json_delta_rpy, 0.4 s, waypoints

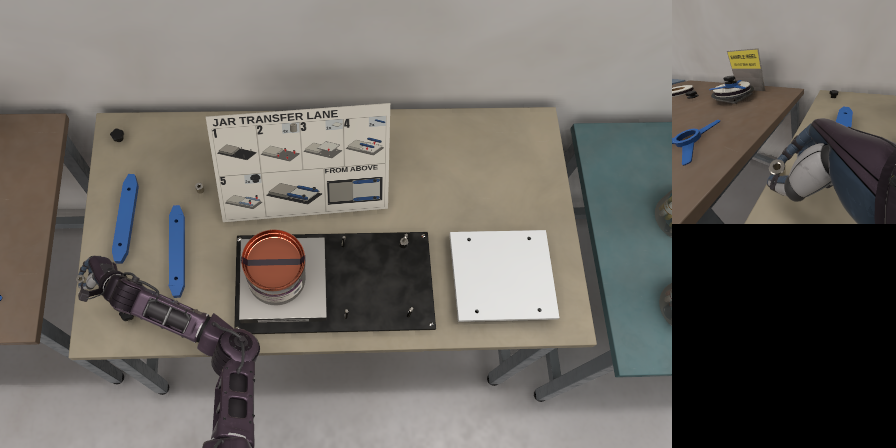R 668 -55 60, 25 65 -72, 93 -36 -1, 7, tips 13 24 104, 13 51 105, 6 37 54, -8 34 49, -18 34 44. Base. Camera -25 -298 1608, 32 -20 -93, -49 -87 3

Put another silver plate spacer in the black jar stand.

{"arm": {"position": {"x": -0.1, "y": -49.6, "z": 25.9}, "rotation": {"roll": -0.1, "pitch": -0.3, "yaw": -6.5}, "grip": 0.00, "thumb": {"thumb_x": 1.8, "thumb_y": 13.5, "thumb_z": -4.7}, "index": {"index_x": 2.9, "index_y": -13.6, "index_z": -5.5}, "middle": {"middle_x": 0.0, "middle_y": 1.0, "middle_z": -1.0}, "ring": {"ring_x": 0.0, "ring_y": 0.0, "ring_z": -0.4}, "little": {"little_x": 0.0, "little_y": 1.0, "little_z": -1.0}}, "base": {"forward": -0.1, "left": 0.0, "turn_left": 0.0}}
